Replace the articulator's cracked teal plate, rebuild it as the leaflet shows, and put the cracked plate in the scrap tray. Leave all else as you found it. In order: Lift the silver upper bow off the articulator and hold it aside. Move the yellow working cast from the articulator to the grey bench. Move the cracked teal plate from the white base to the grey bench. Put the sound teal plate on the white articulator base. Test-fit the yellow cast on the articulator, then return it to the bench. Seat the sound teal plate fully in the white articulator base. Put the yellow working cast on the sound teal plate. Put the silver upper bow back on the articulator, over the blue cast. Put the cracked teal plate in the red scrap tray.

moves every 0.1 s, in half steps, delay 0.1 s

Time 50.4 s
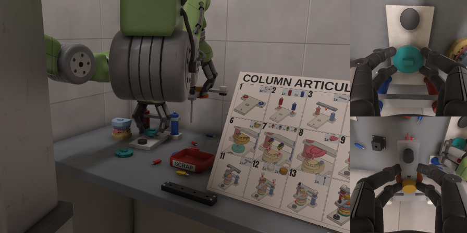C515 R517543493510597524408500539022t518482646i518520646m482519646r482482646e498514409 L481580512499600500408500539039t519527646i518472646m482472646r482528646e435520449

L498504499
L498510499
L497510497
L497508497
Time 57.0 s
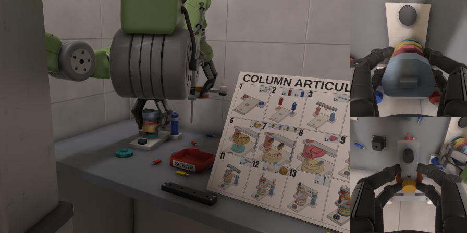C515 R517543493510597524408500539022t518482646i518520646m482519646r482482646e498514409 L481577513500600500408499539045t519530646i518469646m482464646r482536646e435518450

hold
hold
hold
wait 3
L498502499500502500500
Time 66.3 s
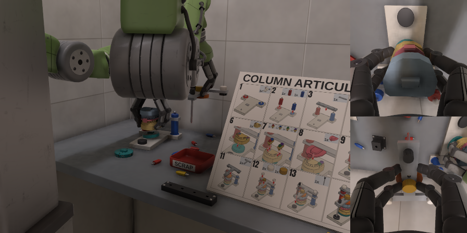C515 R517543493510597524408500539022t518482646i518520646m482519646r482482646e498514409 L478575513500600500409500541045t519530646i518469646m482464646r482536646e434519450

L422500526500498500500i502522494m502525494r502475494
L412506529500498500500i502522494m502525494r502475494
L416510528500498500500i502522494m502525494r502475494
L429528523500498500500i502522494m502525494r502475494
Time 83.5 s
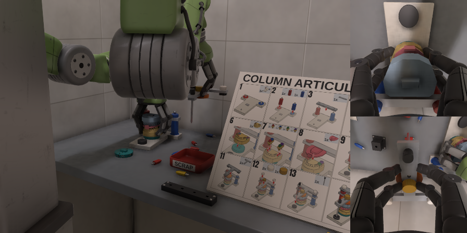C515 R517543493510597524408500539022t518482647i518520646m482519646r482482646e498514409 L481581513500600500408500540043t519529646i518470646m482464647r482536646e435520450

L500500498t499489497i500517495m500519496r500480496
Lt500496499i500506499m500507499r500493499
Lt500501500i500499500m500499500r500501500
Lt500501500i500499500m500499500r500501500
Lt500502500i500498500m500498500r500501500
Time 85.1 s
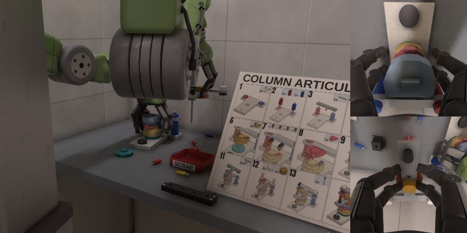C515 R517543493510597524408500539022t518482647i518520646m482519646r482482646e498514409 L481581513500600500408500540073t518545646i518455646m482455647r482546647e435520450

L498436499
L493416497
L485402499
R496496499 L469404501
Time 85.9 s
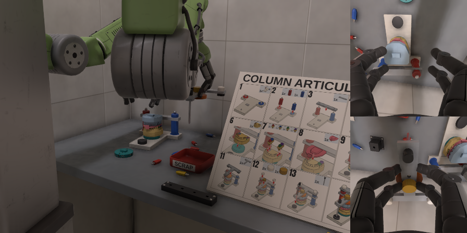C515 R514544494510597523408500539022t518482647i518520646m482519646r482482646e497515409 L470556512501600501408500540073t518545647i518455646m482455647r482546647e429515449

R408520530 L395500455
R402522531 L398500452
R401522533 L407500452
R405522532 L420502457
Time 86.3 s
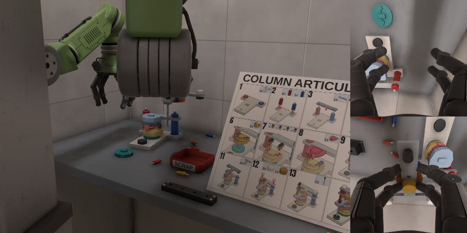C515 R496548500511597523408501540022t518482647i518520646m482519646r482482646e491516414 L448556504501600501408500540073t518545647i518455646m482455647r482546647e416520438

R422524526 L443512468
R441526518 L469520483
R469528509 L488518493
R490526502
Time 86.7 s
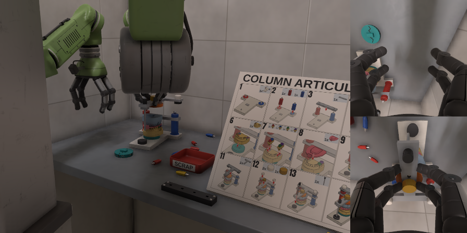C515 R480554506511597523408501540022t518482647i518520646m482519646r482482646e484517419 L436558498501600501409500540073t518545647i518455646m482455647r482546647e409523430

L501500496
R501502496
hold
hold
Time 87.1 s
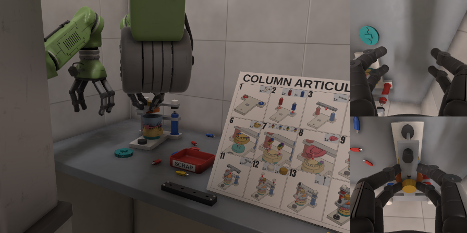C515 R479558507510597524408500539022t518482647i518520646m482519646r482482646e484519419 L436559497500600500408500540073t518545647i518455646m482455647r482546647e409523429

hold
hold
R504496499 L501500498
hold
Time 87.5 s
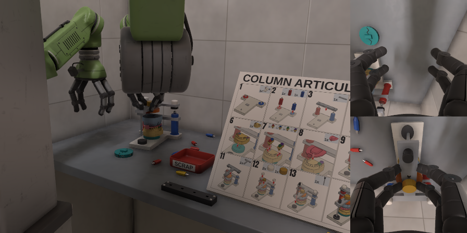C515 R479558507510597524408500539022t518482647i518520646m482519646r482482646e484520419 L436559497500600500408500540073t518545647i518455646m482455647r482546647e409523430

L501498498
hold
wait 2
R500504498
R497512497
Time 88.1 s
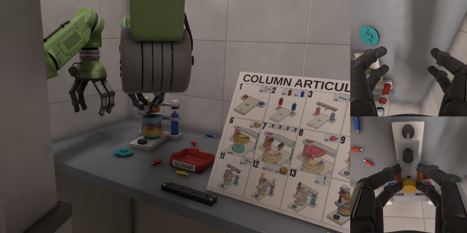C515 R479558507510597524408500539022t518482647i518520646m482519646r482482646e484519419 L436559497500600500408500540073t518545647i518455646m482455647r482546647e409523430

R497514497
R500508498
R501506498
R501506496
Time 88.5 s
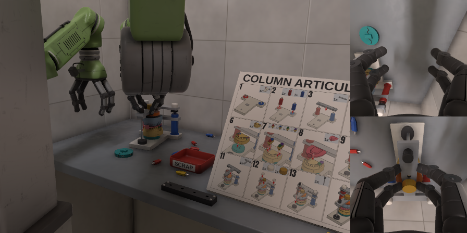C515 R479561507510597524408500539022t518482647i518520646m482519646r482482646e484521418 L436559497500600500408500540073t518545647i518455646m482455647r482546647e409523430

hold
hold
hold
R500498498t500511496i500484494m500483493r500516493
Rt500499500i500499500m500499500r500501500
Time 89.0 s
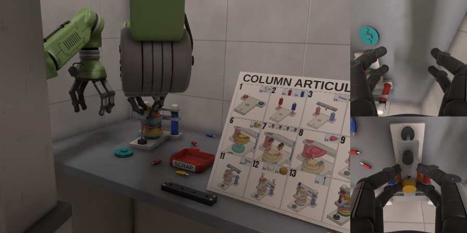C515 R479562507510597524408500539022t518482647i518520646m482519646r482482646e484521418 L436559497500600500408500540073t518545647i518455646m482455647r482546647e409523430

Ri500501500m500501500r500499500
R501498498t500499500i500501500m500501500r500499500
Rt500499500i500501500m500501500r500499500
Rt500498500i500502500m500502500r500498500
Rt500490500i500509500m500509500r500492500
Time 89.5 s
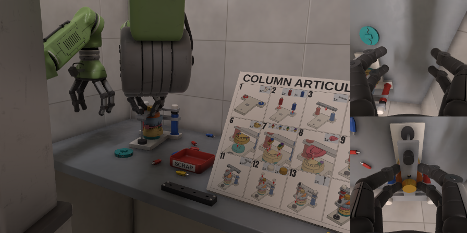C515 R479562507510596524408500539027t518479647i518522647m482522646r482479646e484522418 L436559497500600500408500540073t518545647i518455646m482455647r482546647e409523430

Rm500509500r500491500
Ri500505500m500505500
Rt500498500
hold
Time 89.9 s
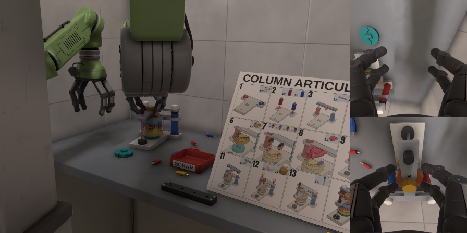C515 R479562507510596524408500539043t518470647i518530647m482530647r482472646e484522418 L436559497500600500408500540073t518545647i518455646m482455647r482546647e409523430

hold
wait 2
R500480498t500495500i500505500m500505500r500495500 L492498483
R505464495m500506500r500494500e499494506 L480498468e485492471
R526462480498500500500i500505500m500505500 L465500447
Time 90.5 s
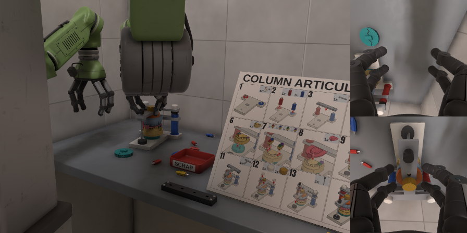C515 R479560507510596524408500539049t518467647i518532647m482532647r482468646e484521418 L435559496500600500409500540073t518545647i518455646m482455647r482546647e409523429

R552474459495500503500 L453498431
R577488443493500504500 L449500422
R589498434491500504500 L451498423
R589508424489502505500 L462500441
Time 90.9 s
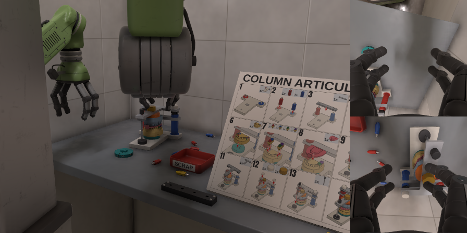C515 R490555499508597521408499539054t518465647i518535647m482535647r482465646e488521414 L426559482501600501408500540073t518545647i518455646m482455647r482546647e403523415

R578508418487506505500 L473500461
R533508414485512506500 L485502481
R485506417483518506500
R434504437485520506500
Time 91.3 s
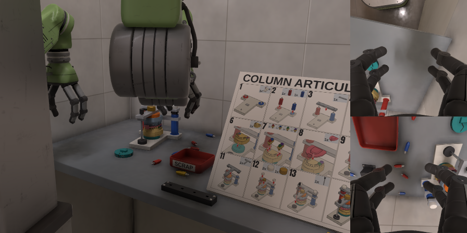C515 R501557482505599513410499544055t518465647i518535647m482535647r482464646e494523404 L421559475500600501408500540073t518545647i518455646m482455647r482546647e399523406

R403498461488518503500 L500498498
R385496482490512502500
R384496496491504504500
R389494516491490506500
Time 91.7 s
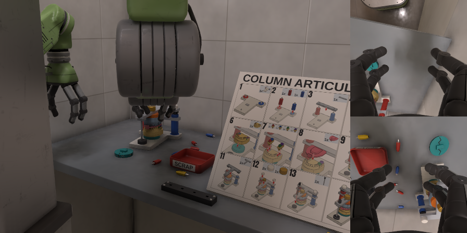C515 R482557475504600505416500554055t518465647i518535647m482535647r482464646e489522400 L421559475500600500408500540073t518545647i518455646m482455647r482546647e399523406

R396500530493478506500
R421536533495476505500
R452576523497482503500
R478600511499490502500
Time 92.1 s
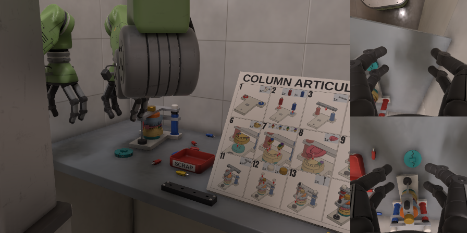C515 R463561480501600500409501542055t518465647i518535647m482535647r482464646e482521409 L421559475500600500408500540073t518545647i518455646m482455647r482546647e399523406

R495596503
R501576498
R503552497
R501526498
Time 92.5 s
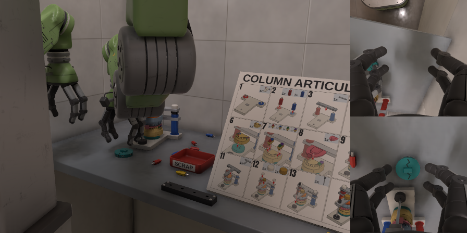C515 R461578482501600499408501540055t518465647i518535647m482535647r482464646e481530409 L421559475500600500408500540073t518545647i518455646m482455647r482546647e399523406

hold
Re504466491
R501500498
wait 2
R504516499
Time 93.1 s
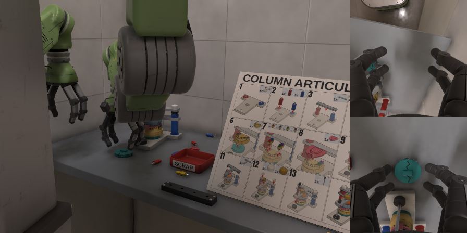C515 R461581482500600500408500540055t518465647i518535647m482535647r482464646e481532408 L421559475500600500408500540073t518545647i518455646m482455647r482546647e399523406

R504530499
R503532497
R501522498
R501512498
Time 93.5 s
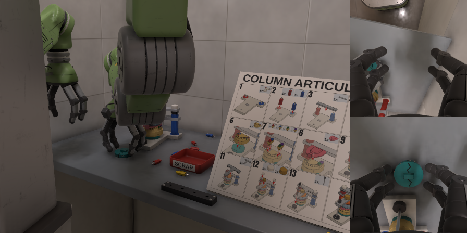C515 R462586481500600499408500540055t518465647i518535647m482535647r482464646e482534408 L421559475500600500408500540073t518545647i518455646m482455647r482546647e399523406

hold
hold
Rt500506499i500494500m500495500r500505500
Rt500512499i500489500m500489500r500511500
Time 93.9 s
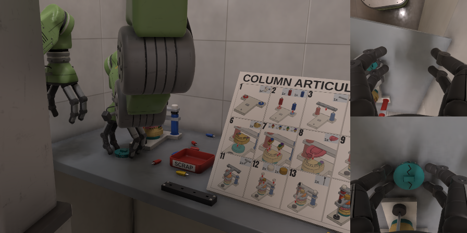C515 R462587482500600500408500540055t518465647i518535647m482535646r482464646e482535408 L421559475500600500408500540073t518545647i518455646m482455647r482546647e399523406

Rt500512500i500488500m500488500r500512500
Rt500504500i500489500m500493500r500511500
Ri500496499m500495499r500501499
Rt500506498i500491497m500490497r500506498
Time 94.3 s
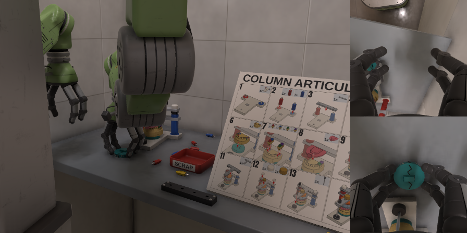C515 R462587482500600500408500540041t518472647i518529647m482530647r482472647e482535408 L421559475500600500408500540073t518545647i518455646m482455647r482546647e399523406

Rt500510497i500487496m500486496r500511497
Rr500512497
Rt500509497
hold
R501490498
R501470498
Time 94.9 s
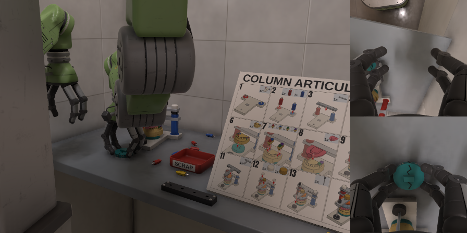C515 R462587482500600500408500540039t519473646i518528646m482529646r482472646e482535408 L421559475500600500408500540073t518545647i518455646m482455647r482546647e399523406

R515442492500502500500
R539422481500506500500
R572430465500512500500
R602458454500516500500
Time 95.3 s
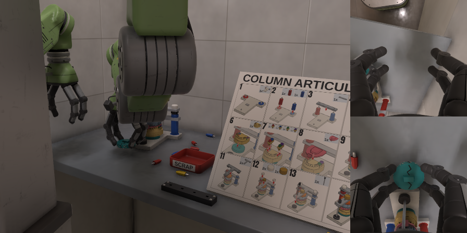C515 R465577480500600500409500541039t519473646i518528646m482528646r482472646e483532407 L421559475500600500408500540073t518545647i518455646m482455647r482546647e399523406

R623484445498520500500
R629496443498522499500
R625500444498520499500
R617500446498518499500
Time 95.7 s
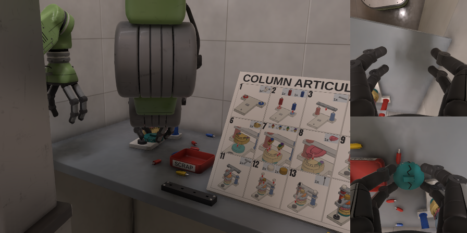C515 R488572470499600501415499553039t519473646i518528646m482528646r482472646e491532396 L421559475500600500408500540073t518545647i518455646m482455647r482546647e399523406

R596502455500516498500
R567508468500512498500
R537512481
hold
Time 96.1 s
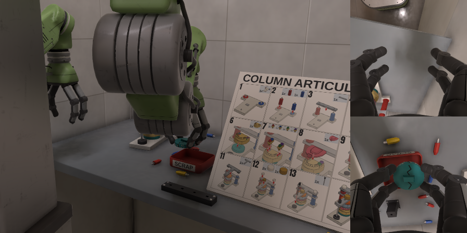C515 R508572461499600501421499562039t519473646i518528646m482528646r482472646e495533389 L421559475500600500408500540073t518545647i518455646m482455647r482546647e399523406

R503500497500502498500
hold
hold
R508514506500490498500
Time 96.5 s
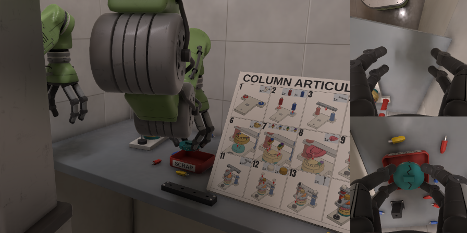C515 R510573461500600501422499563039t519473646i518528646m482528646r482472646e495533388 L421559475500600500408500540073t518545647i518455646m482455647r482546647e399523406

R517530510500482498500
R514542509500484500500e503510505
R507544504
R500536500
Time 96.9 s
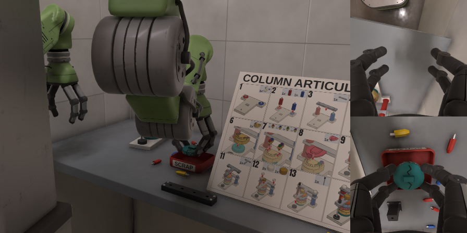C515 R512579462500600500417500556039t519473646i518528646m482528646r482472646e496535389 L421559475500600500408500540073t518545647i518455646m482455647r482546647e399523406

R500522498
R499508496
hold
R500500498
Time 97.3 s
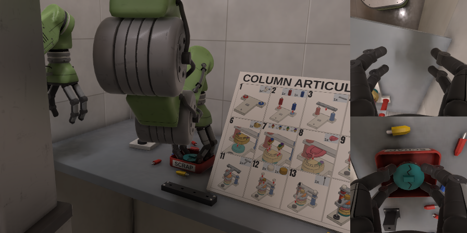C515 R512584463500600500417500555039t519473646i518528646m482528646r482472646e496537389 L421559475500600500408500540073t518545647i518455646m482455647r482546647e399523406

hold
Rt500507498i501492498m501491498r501508498
Rt500502499i500497499m500497499r500503499
R500496498t500499500i500501500m500501500r500499500
R500494498t500499500i500501500m500501500r500499500
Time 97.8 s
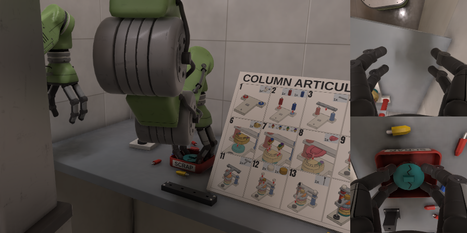C515 R512584463500600500417500555040t519472646i518528646m482529646r482472646e496537389 L421559475500600500408500540073t518545647i518455646m482455647r482546647e399523406

R500494498t500498500i500502500m500502500r500498500
R500494498t500498500i500502500m500502500r500498500
R500490498t500494500i500506500m500506500r500494500
R500478498t500492500i500507500m500507500r500493500
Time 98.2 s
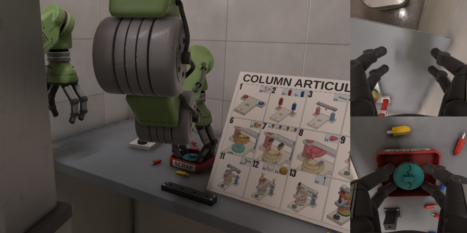C515 R512583463500600500417500555045t519470646i518531646m482531646r482469646e496536389 L421559475500600500408500540073t518545647i518455646m482455647r482546647e399523406

R500462498i500506500
R500438498m500503500
R499420494
R495416479
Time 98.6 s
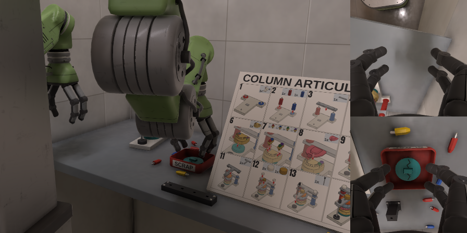C515 R512576463500600501417500555059t519462646i518537646m482538646r482463646e496533390 L421559475500600500408500540073t518545647i518455646m482455647r482546647e399523406

R492424465
R491444461
R492468467
R495486481
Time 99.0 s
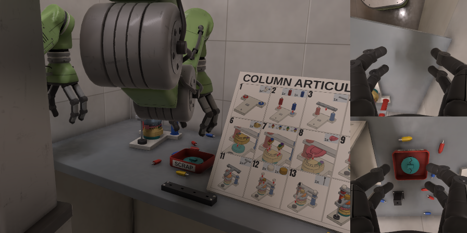C515 R511561457500600501417500555060t519462646i518538646m482538646r482463646e495525386 L421559475500600500408500540073t518545647i518455646m482455647r482546647e399523406

hold
hold
hold
hold
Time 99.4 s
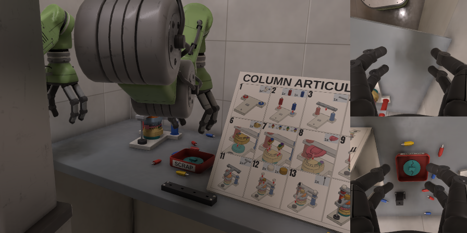C515 R511559455500600500417500555060t519462646i518538646m482538646r482463646e495523384 L421559475500600500408500540073t518545647i518455646m482455647r482546647e399523406

hold
R497500495
R497500495
hold
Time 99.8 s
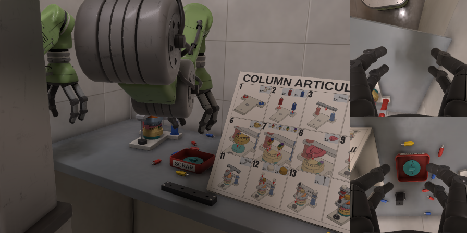C515 R510559455500600500417500555060t519462646i518538646m482538646r482463646e495523384 L421559475500600500408500540073t518545647i518455646m482455647r482546647e399523406

hold
hold
hold
hold
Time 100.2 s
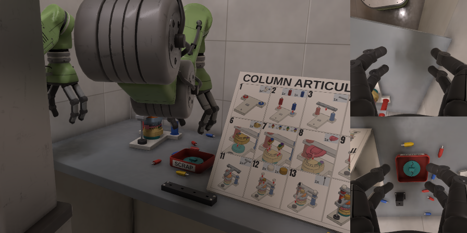C515 R510559455500600500417500555060t519462646i518538646m482538646r482463646e494523384 L421559475500600500408500540073t518545647i518455646m482455647r482546647e399523406

hold
hold
hold
hold
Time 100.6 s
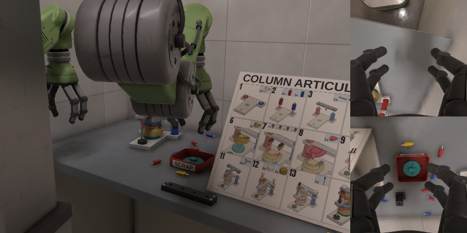C515 R510559455500600500417500555060t519462646i518538646m482538646r482463646e494523384 L421559475500600500408500540073t518545647i518455646m482455647r482546647e399523406

done
